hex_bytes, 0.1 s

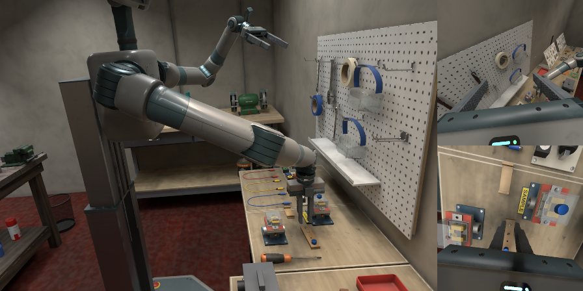R 280 653 966, 0 100 0, 100 0 4, 24. L 259 7 1355, 63 46 -63, -70 0 -71, 128. Base. Camera 700, -3 32 95, 100 9 0

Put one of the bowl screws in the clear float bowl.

80180283C8067FA800DCB800800800800800800000800800800
